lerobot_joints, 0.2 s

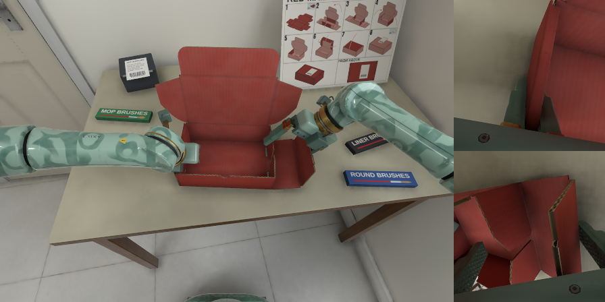R joints 54 42 -55 90 110 -83 59, 510 -157 54, 1 57 -82, -3 -82 -57, 110. L joints 76 34 -100 109 55 -84 112, 508 120 24, 52 -3 -85, -4 -100 1, 9. Torso joints 290. Base. Head 0 55. Camera 156 0 544, 58 0 -82, 0 -100 0
{"right_j1.pos": 53.9, "right_j2.pos": 41.7, "right_j3.pos": -54.5, "right_j4.pos": 90.2, "right_j5.pos": 110.0, "right_j6.pos": -83.4, "right_j7.pos": 58.7, "right_grip.pos": 100, "left_j1.pos": 76.0, "left_j2.pos": 34.2, "left_j3.pos": -99.9, "left_j4.pos": 109.3, "left_j5.pos": 55.4, "left_j6.pos": -84.3, "left_j7.pos": 112.1, "left_grip.pos": 9, "t1.pos": 289.8, "forward.pos": 0.0, "left.pos": 0.0, "turn_left.pos": 0.0, "pan.pos": 0.0, "tilt.pos": 54.9}

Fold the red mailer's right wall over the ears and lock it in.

{"right_j1.pos": 53.6, "right_j2.pos": 41.6, "right_j3.pos": -54.5, "right_j4.pos": 90.9, "right_j5.pos": 108.9, "right_j6.pos": -82.5, "right_j7.pos": 59.4, "right_grip.pos": 100, "left_j1.pos": 74.8, "left_j2.pos": 34.1, "left_j3.pos": -100.3, "left_j4.pos": 108.6, "left_j5.pos": 52.0, "left_j6.pos": -83.2, "left_j7.pos": 113.0, "left_grip.pos": 8, "t1.pos": 289.2, "forward.pos": 0.0, "left.pos": -0.1, "turn_left.pos": 0.0, "pan.pos": 0.2, "tilt.pos": 55.0}
